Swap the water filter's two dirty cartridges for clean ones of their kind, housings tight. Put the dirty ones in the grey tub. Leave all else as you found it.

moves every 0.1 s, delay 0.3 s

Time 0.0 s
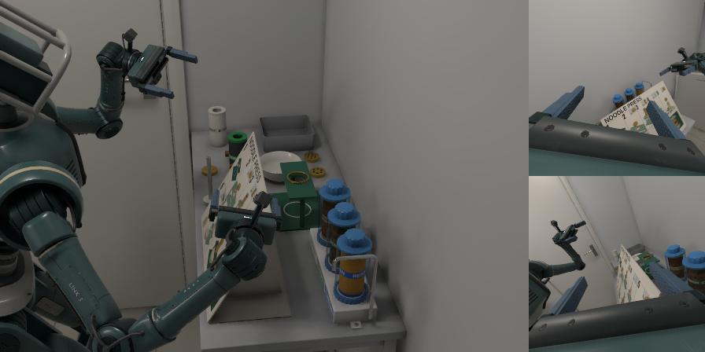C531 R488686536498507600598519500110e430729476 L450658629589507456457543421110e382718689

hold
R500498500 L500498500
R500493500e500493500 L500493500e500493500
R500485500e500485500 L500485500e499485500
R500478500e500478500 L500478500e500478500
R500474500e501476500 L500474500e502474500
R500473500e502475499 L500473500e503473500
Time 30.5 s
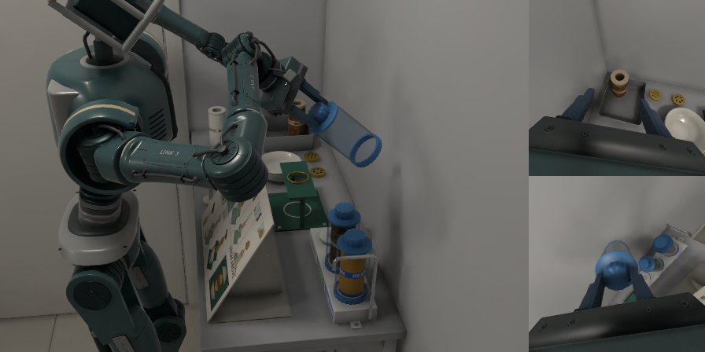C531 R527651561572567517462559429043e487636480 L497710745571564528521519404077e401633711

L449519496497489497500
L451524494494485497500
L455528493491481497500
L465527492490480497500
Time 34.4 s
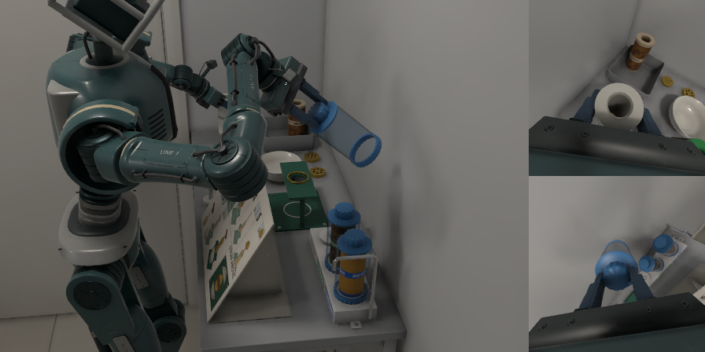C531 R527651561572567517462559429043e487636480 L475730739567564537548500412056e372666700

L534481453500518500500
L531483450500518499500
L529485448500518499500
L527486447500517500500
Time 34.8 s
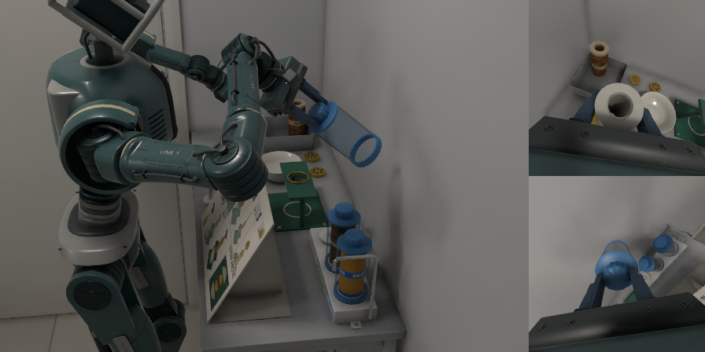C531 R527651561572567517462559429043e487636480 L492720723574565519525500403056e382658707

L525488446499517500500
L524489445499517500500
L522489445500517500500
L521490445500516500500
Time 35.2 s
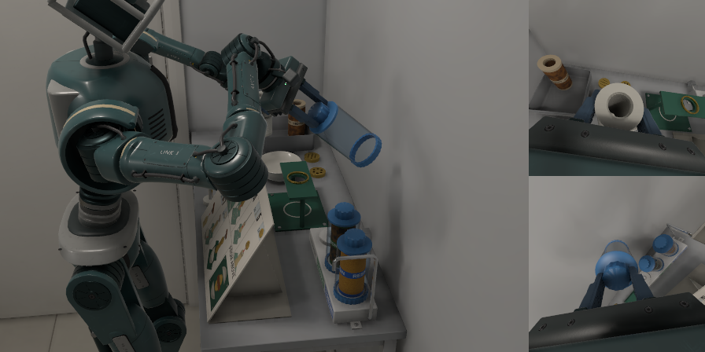C531 R527651561572567517462559429043e487636480 L505714701576564500500501400056e392654711

L520491443500516500500
L519492443500516500500
L519493444500516500500
L519494443499517500500e548497498
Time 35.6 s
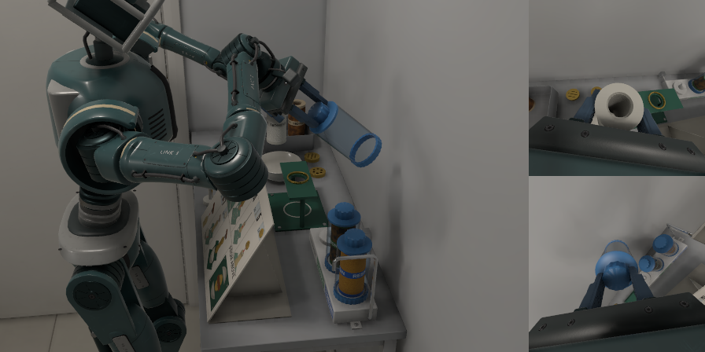C531 R527651561572567517462559429043e487636480 L515709679574565482476500403056e406654715

L518495443499517500500e550496494
L518496443500517499500e552495490
L518499443500517499500e552496485
Re500500500 L518502444500518500500e552495480
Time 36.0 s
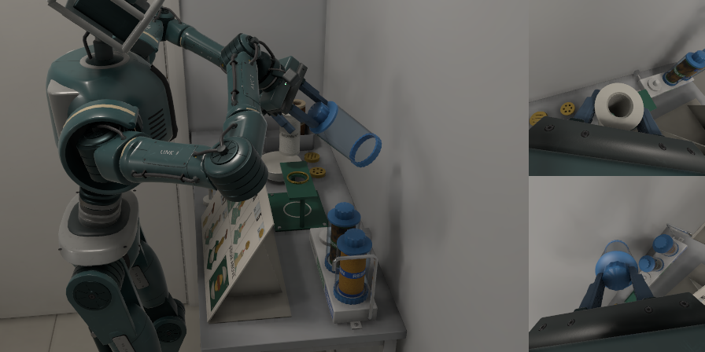C531 R527651561572567517462559429043e487636480 L523707655568565465454500411056e425653715

L518505445500518500500e552498476
Re500501500 L518508445500519499500e550500472
L517512445500519500500
L516517448500519500500
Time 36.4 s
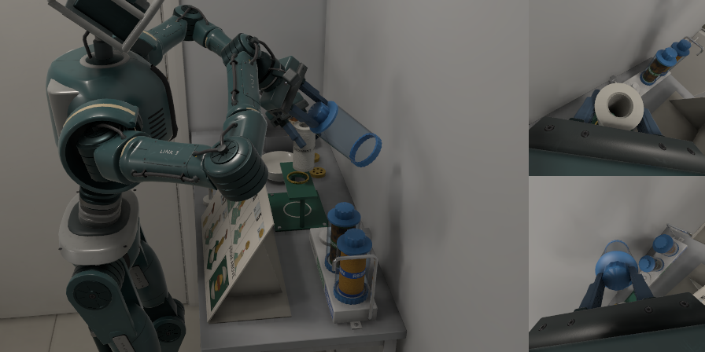C531 R527651561572567517462559429043e487636480 L531706631557565449433500425056e447651709

L515521449500519500500
L514527453500519499500
L511526462500517499500
L508522473500513499500
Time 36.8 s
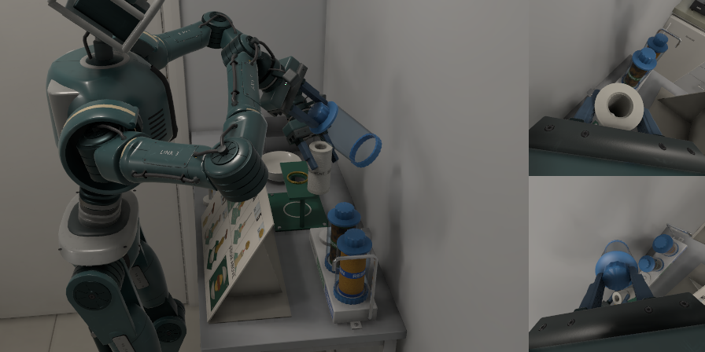C531 R527651561572567517462559429043e487636480 L538711608541565435416500446056e467654696

L505514484500507500500
L502507493500503500500
hold
hold
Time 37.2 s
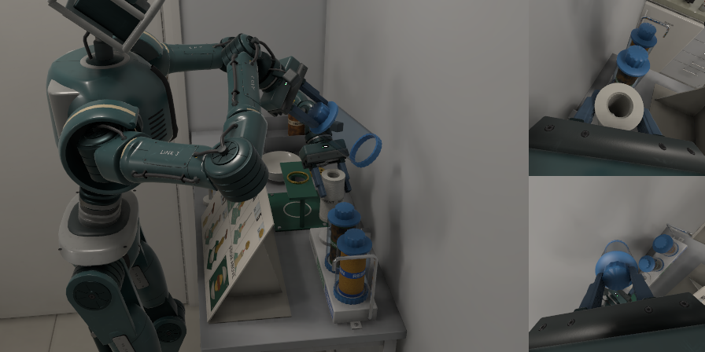C531 R527651561572567517462559429043e487636480 L543721592524564427405500468056e478667682

hold
hold
L500507500
L500513499
L500515499
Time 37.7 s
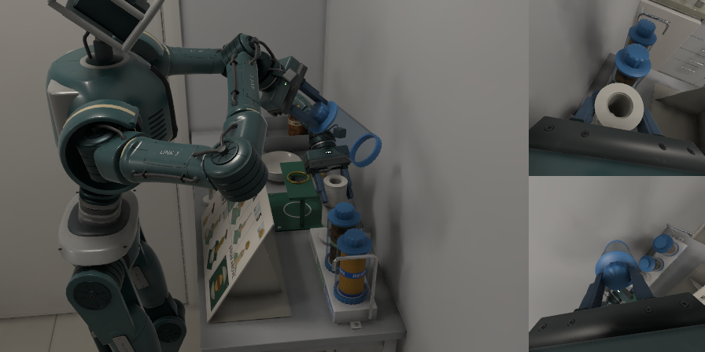C531 R527651561572567517462559429043e487636480 L544723590522564427404500471056e479669680

L500512499
L499512500
L500510500
L500510501
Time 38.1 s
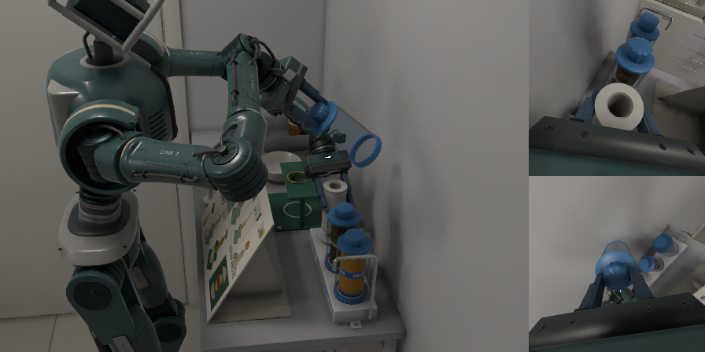C531 R527651561572567517462559429043e487636480 L544727590522564427404500471056e479671679

L500509500
hold
hold
L500503501
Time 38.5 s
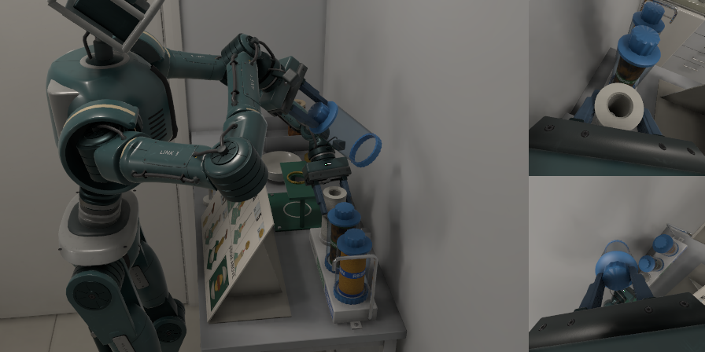C531 R527651561572567517462559429043e487636480 L544732590523564427404500470056e479674678

hold
L500500500
hold
hold
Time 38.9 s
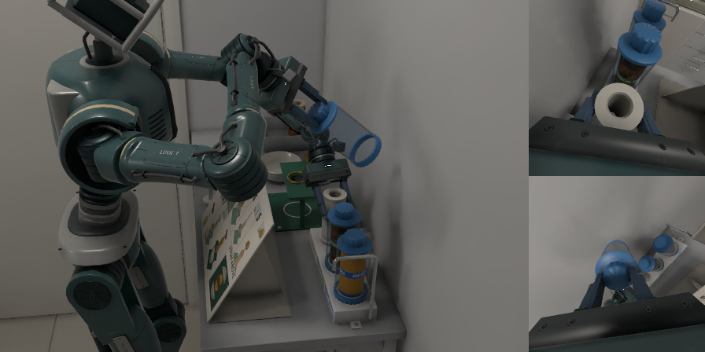C531 R527651561572567517462559429043e487636480 L544732590523564427404500470056e479674678

hold
L500500500500500500521
hold
hold
L500500500
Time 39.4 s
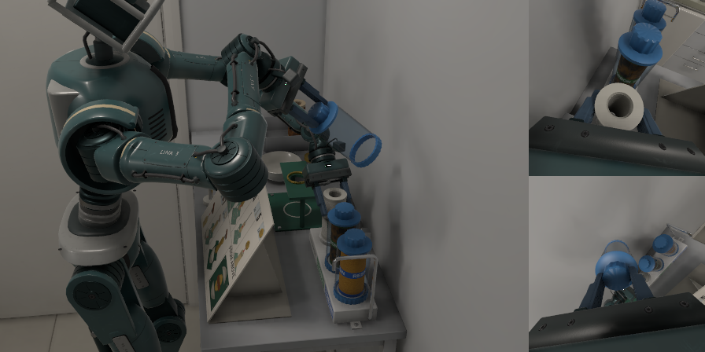C531 R527651561572567517462559429043e487636480 L544732590523564427404500470056e479674678

hold
hold
hold
R504502505499499503500 L499493502
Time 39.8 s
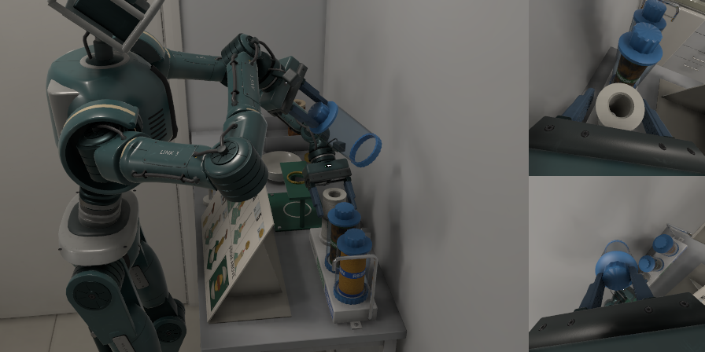C531 R527651561572567517462559429043e487636480 L544732590523564427404500470077e479675678

R510505512497498509500 L498483506
R518510523494498516500 L498468511
R524514531493498522500 L497457516501500500500
R526519536493499525500 L497453524503502498500
R526523537494501526500 L497458533505503496500
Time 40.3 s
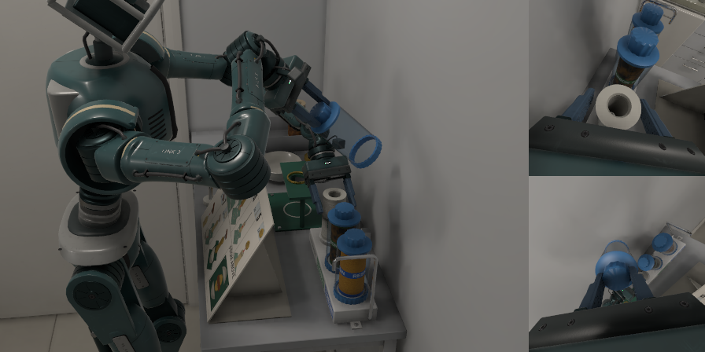C531 R529652563568571517459556428043e489636483 L544729590523564427404500471077e478673679

R520527539494498526500 L499470543506498496500
R514531541493493526500 L500480552505490497500
R505534538493487523500 L500493557503481499500
R498536533493483519500 L500501558500474500500e466484529
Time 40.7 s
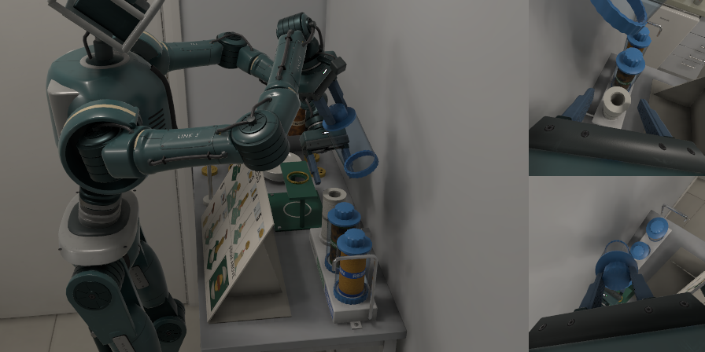C531 R539660577539592509445531422043e498634504 L542711600523567429404504472077e474662688

R497536520496487511500 L496507556499470501500e464486526
R499537508498494505500 L491507553497469503500
R500538500 L487507540496474504500
R500542500 L485505526495481504500
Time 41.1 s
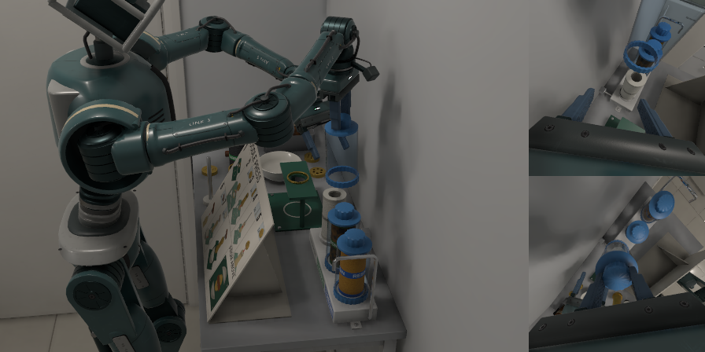C531 R542674593505600502453504412043e500639531 L542707623541569440414508450077e462655701

R500543500 L490503513497489503500
R500543499e502519496 L496502505
R500542499
R501539499 L500500499500500500500
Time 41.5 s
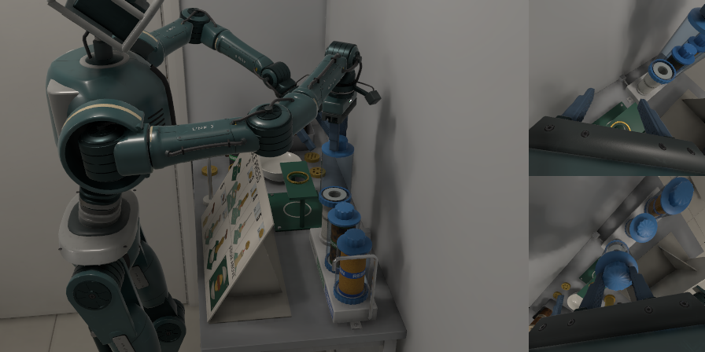C531 R542690595500600500458500409043e501647533 L537710640557568455437502422077e448653708

R500532500500497500500
R500523500500492500500
R500514501500482500500
R500509500500471500500
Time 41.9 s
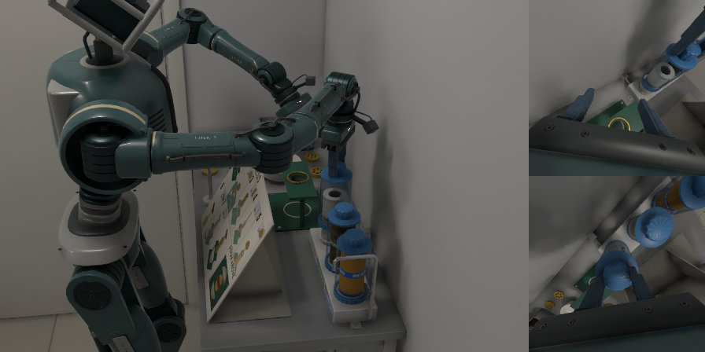C531 R542708595500600500457500410043e501656532 L536710641558569457440500420077e447653709

R500506500500469500500
R500504500500475500500
R500503500500485500500
R500503499
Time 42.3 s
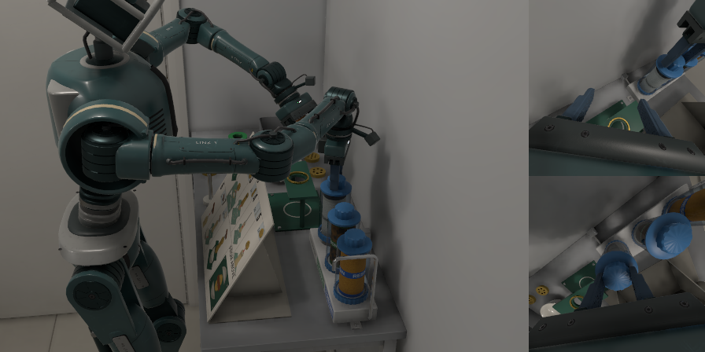C531 R542715595500600500480500402043e501660532 L536710641558569457440500420077e447653709

R500503499
R501501500
hold
hold
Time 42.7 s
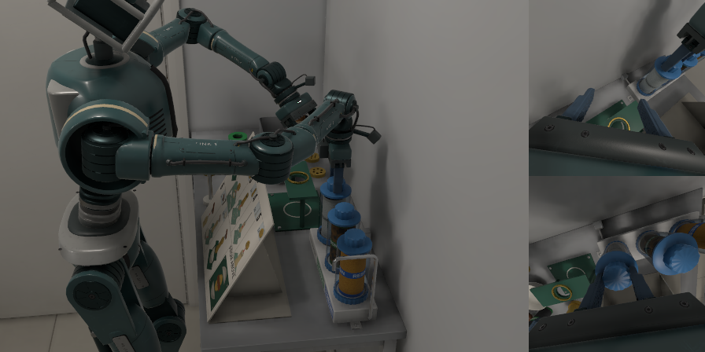C531 R542717595500600500505500400043e501661532 L536710641558569457440500420077e447653709

hold
hold
L501501501
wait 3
R502501500499524500500e500497503
R502501500499547499500
R502501500499559499500
R502501500499559499500
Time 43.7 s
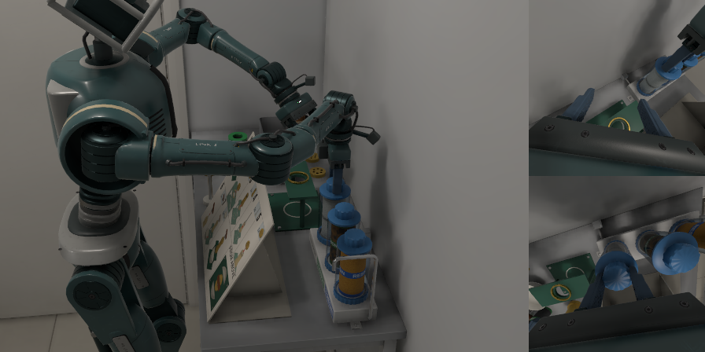C531 R541717595500600500505500400043e501661531 L536710641558569457440500420077e447653709

R502501500499560499500e499501501
R502501500499560498500
R502501499499560498500
R501501499499561498500
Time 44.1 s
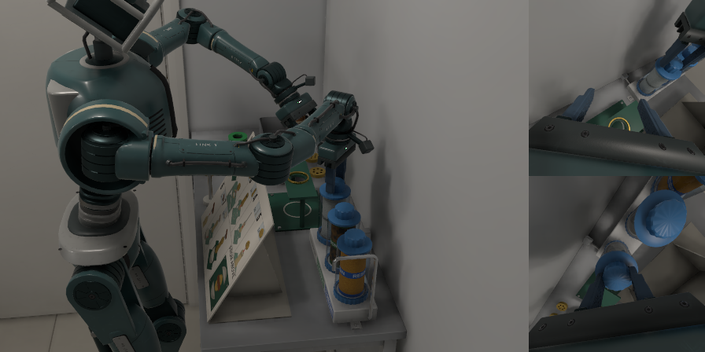C531 R541717595500600501438500422043e501661532 L536710641558569457440500420077e447653709

R501500499499560498500e500500500
R501500499499559498500
R501500499499558498500
R501500499499559498500
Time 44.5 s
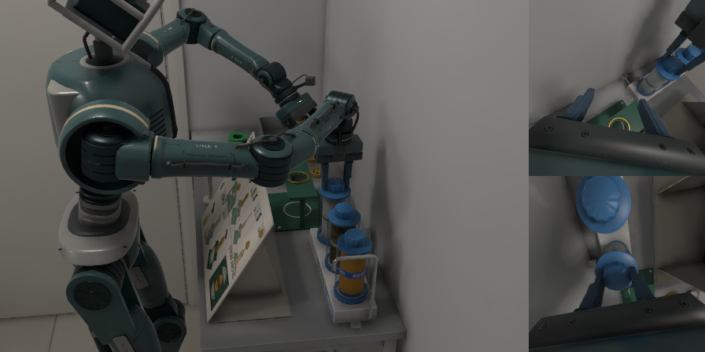C531 R542717595499600501400499495043e501663532 L536710641558569457440500420077e447653709

R501500499498558498500e499501500
R500500499498559498500
R500500499498559498500
R500500499498559498500e500502502 L500500500
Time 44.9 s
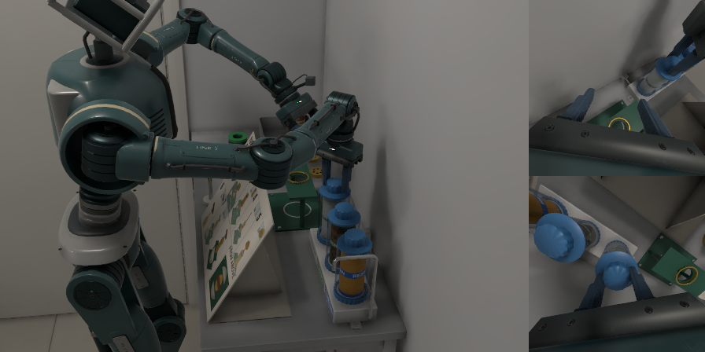C531 R542717595499600501430498571043e500664532 L536710641558569457440500420077e447653709

R500500499498559499500
R500500499497558499500
R500500500497559499500e499501505
R500500500497559499500
